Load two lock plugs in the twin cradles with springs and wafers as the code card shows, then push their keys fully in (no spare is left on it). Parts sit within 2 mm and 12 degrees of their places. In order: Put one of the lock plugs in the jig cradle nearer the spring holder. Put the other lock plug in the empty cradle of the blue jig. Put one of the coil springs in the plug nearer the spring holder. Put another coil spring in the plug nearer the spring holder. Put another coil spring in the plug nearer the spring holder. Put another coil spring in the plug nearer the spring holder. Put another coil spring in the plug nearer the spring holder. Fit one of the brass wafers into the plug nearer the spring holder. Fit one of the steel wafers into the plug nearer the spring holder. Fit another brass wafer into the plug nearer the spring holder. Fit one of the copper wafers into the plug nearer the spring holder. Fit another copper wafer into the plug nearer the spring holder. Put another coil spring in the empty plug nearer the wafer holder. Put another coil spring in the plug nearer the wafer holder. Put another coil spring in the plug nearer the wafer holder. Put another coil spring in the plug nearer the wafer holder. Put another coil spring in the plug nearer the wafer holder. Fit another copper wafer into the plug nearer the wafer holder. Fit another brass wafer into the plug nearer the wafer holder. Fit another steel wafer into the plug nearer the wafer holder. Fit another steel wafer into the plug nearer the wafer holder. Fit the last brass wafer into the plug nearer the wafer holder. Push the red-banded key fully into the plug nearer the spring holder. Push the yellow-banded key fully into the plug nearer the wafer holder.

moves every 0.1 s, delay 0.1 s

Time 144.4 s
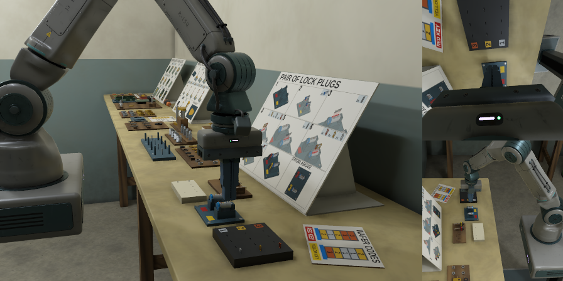C513 R510572439501600500404500471000e457455476

R499506514
R500507506
R500506501
R500504500
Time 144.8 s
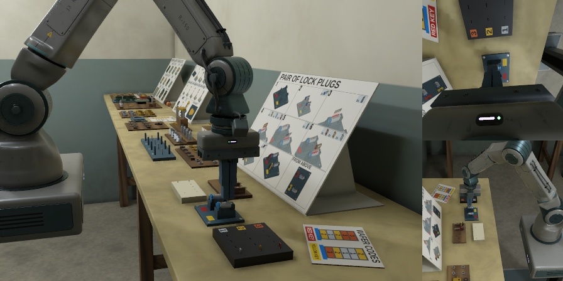C513 R510574444500600500404500471000e456455479

hold
R499502499
R498502499
hold
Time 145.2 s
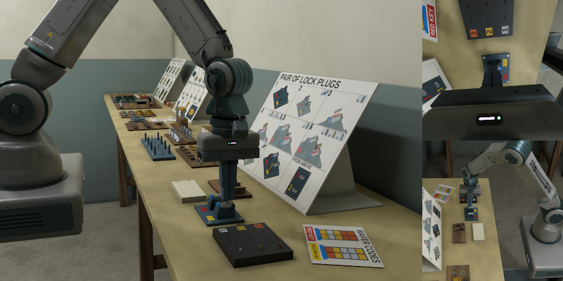C513 R510574444501600500404501471000e456455479

hold
R501502499
hold
R501502499
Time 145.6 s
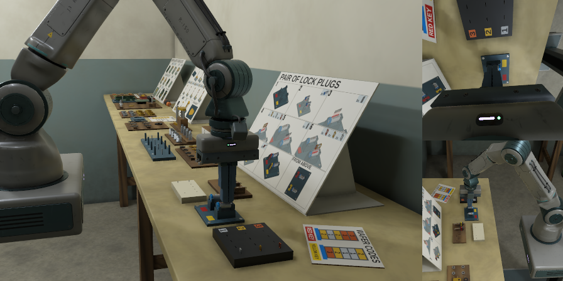C513 R510575444500600500404501471000e457455479

hold
R500502500
hold
hold
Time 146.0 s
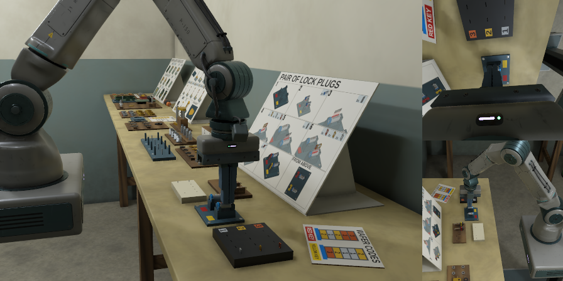C513 R510576444500600500404501471000e457455479

hold
R500500500499500500512
hold
hold
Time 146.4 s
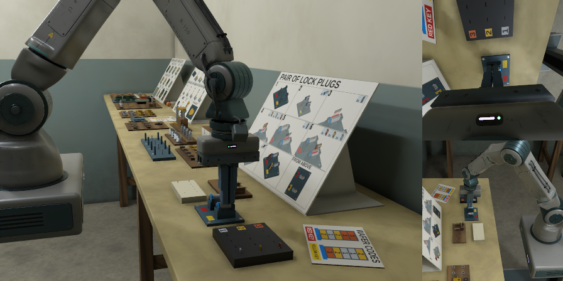C513 R510576444500600500404500471012e457455479

hold
hold
hold
R500496500
R500491498
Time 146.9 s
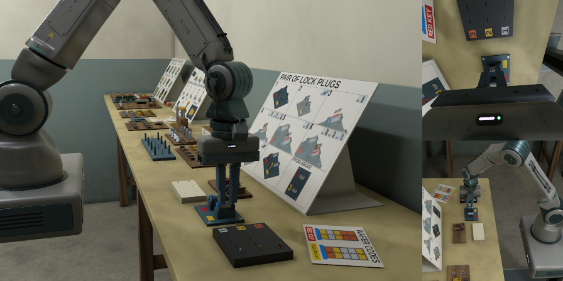C513 R510576444500600500404500471012e457455479

R503489490
R506490479
R511494466
R514498457
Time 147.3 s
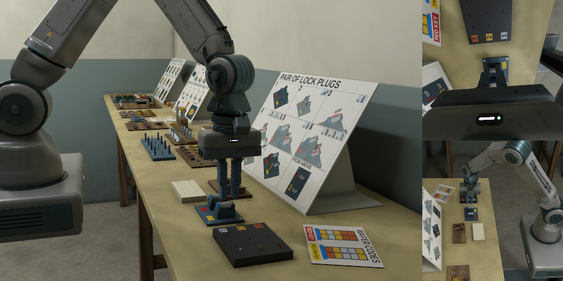C513 R511572440500600499404500471012e456455478

R516500451
R516500449e522517476
R515500450e520518476
R514502455e518518476
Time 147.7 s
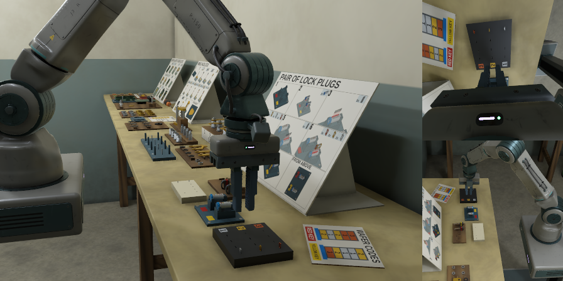C513 R517571419500600500404500471012e466462467

R512506463e516518477
R509511471e514517481
R505517483e512514487
R502518493e509511492
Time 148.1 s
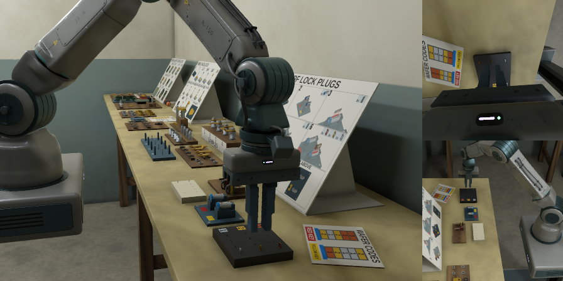C513 R522575405500600500404500471012e472469459

R500515499e506507497
R500510500
hold
R500501501
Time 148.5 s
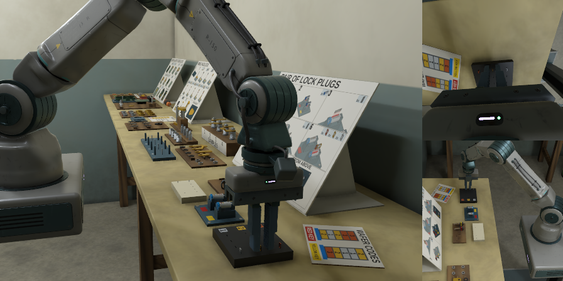C513 R522580404500600500404500471012e474471458

hold
hold
hold
R500500500501500500488
hold
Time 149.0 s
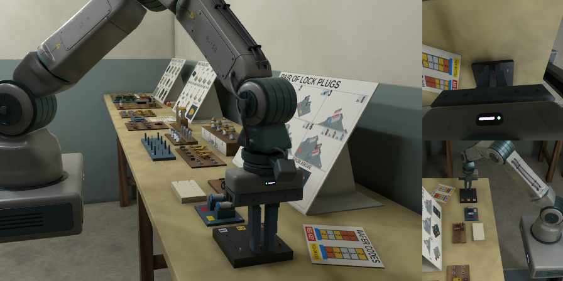C513 R522580404500600499404500471012e474471458

hold
hold
hold
hold
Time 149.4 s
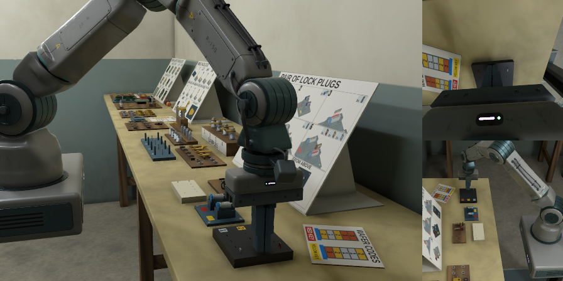C513 R522580404500600500404500471000e474471458

R500496500
R500491500
R499482503
R497478509
R493482523
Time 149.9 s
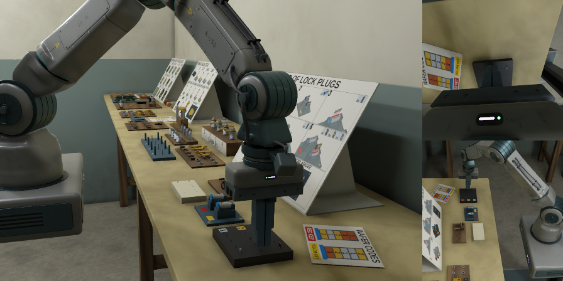C513 R522577404500600500404500471000e472469458

R489490537
R487496548
R486498551
R486500549
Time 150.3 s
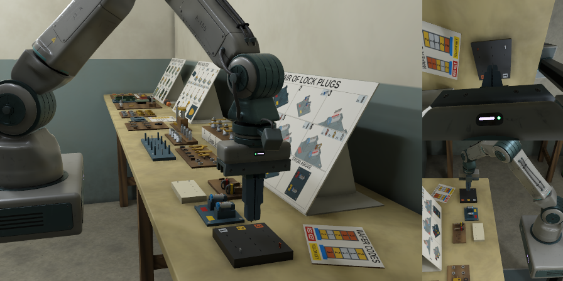C513 R517572420500600500404500471000e464460469

R487500545
R488500539
R490500534
R492502527
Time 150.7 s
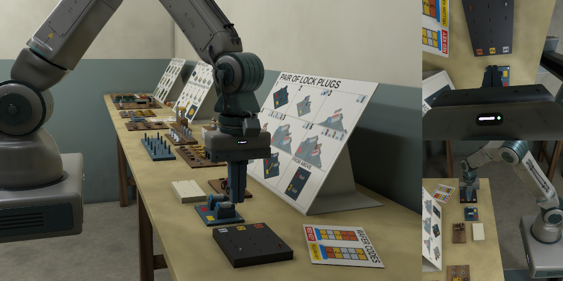C513 R513572436501600500404501471000e459456476

R494504520
R497505512
R499506505
R500505501
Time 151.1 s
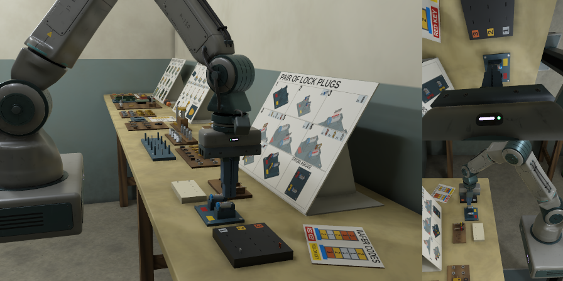C513 R510573444500600500404501471000e456454480

R500504500
hold
R499501499
hold
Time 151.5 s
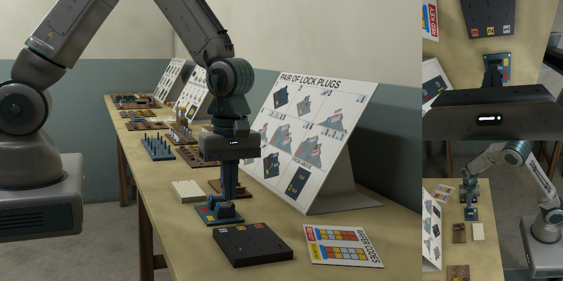C513 R511574445501600500404501471000e457455480

R498502499
R500502499
hold
R501501499
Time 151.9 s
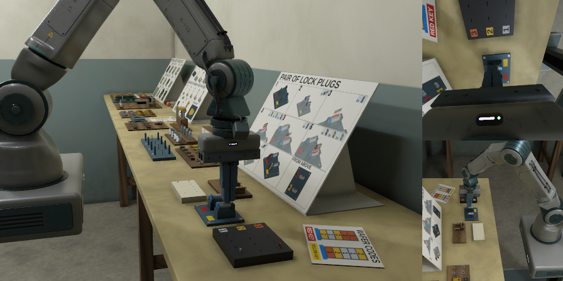C513 R510575444500600500404501471000e457455479

R501502500
R500503500
R500502500
R500501500
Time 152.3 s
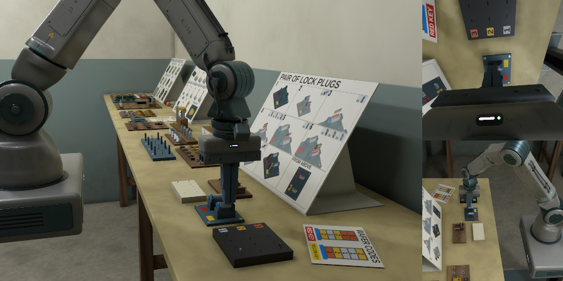C513 R510576444500600500404500471000e457456479

hold
hold
R500500500499500500512
hold
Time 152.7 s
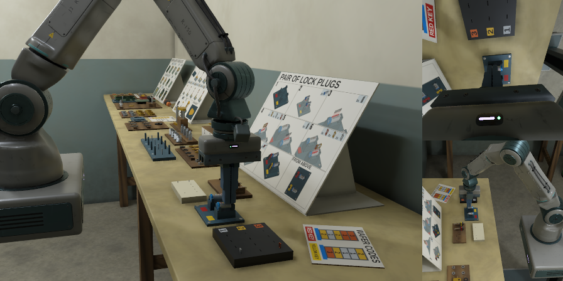C513 R511576444500600500404500471006e458456480

hold
hold
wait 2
R500496500
R500491500500498500506
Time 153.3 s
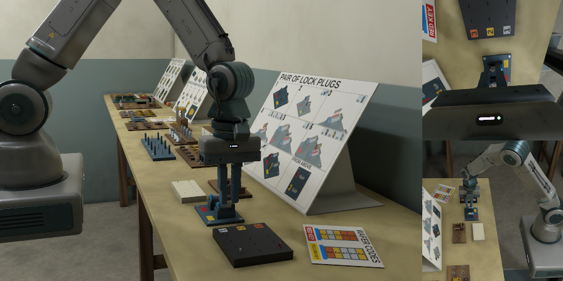C513 R510575444500600500404500471012e457456480

R500487505500492500500
R499487510500485500500
R499490516501480500500
R499495519500479500500
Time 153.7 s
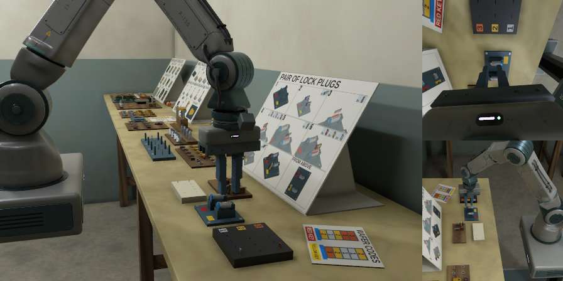C513 R510571448500600500411500454018e453453480

R500498521500480500500
R500500522500480500500
R499500522500480500500
R499500522500480500500
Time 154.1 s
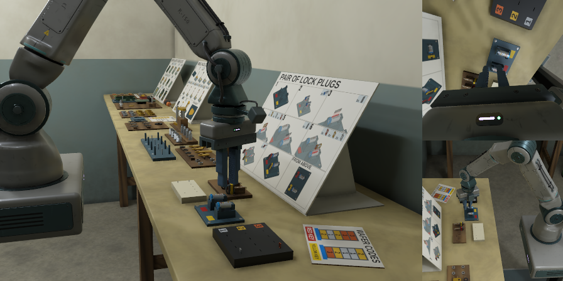C513 R510570456501600500428500431018e450451481

R499500522500479500500
R500500521500479500500
R500500521500480500500
R499500522500480500500
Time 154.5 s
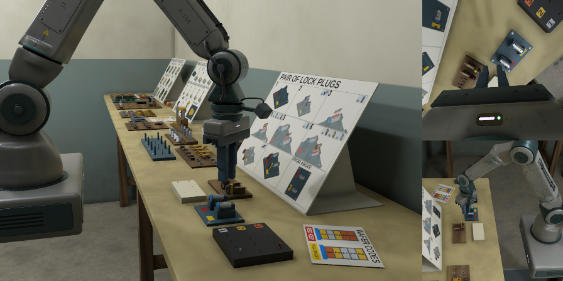C513 R510570464500600500447500415018e449450482

R499500522500480500500
R499500521500480500500
R500500521500480500500e498500506
R499500522500480500500e498500506
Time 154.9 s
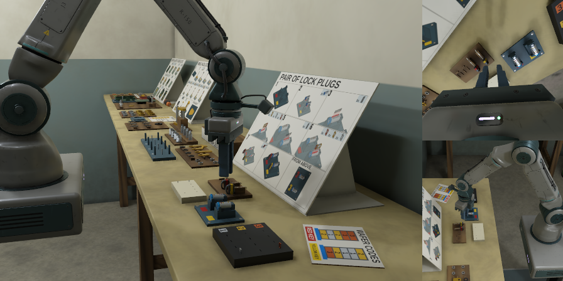C513 R510570473501600499473500404018e448450483

R499501522500480500500e499500505
R499502520501480500500e500501503
R500507517501480500500e504503503
R500512513500480500500e508505502
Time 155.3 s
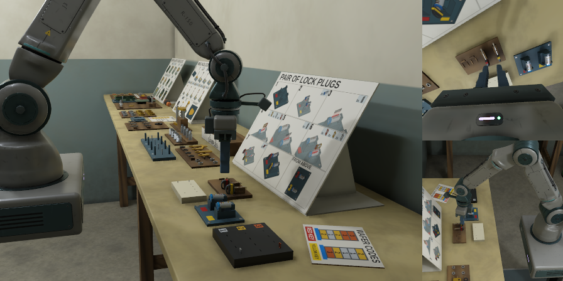C513 R510571481500600500501500400018e447450485

R500514507500480500500
R500512502500481500500
R500507500500488500500
R500502500500495500500
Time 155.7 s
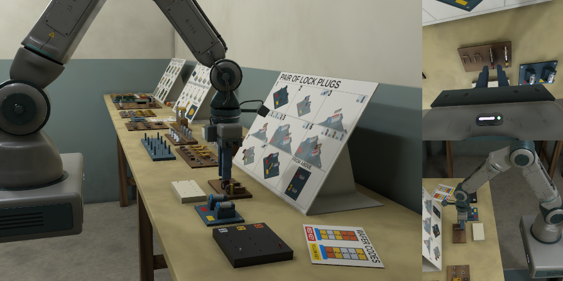C513 R510576484500600500528500404018e450452485

hold
hold
hold
R500503500
R500506500
